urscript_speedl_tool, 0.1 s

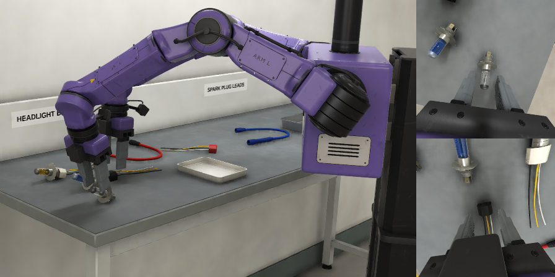R -224 511 1720, -2 100 -4, -78 0 62, 48. L -236 503 1522, 17 95 24, 82 0 -57, 39. Base. Camera 557, 1 25 97, 100 -4 0

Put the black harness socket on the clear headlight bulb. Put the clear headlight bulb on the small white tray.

speedl(in_tool([0.003, -0.004, 0.063, 0.00, 0.00, 0.00]), a=5) # right
rq_move(124) # right
speedl(in_tool([0.004, 0.001, 0.061, 0.00, 0.00, 0.00]), a=5) # left
rq_move(150) # left
set_base([0.000, 0.000, 0.00])
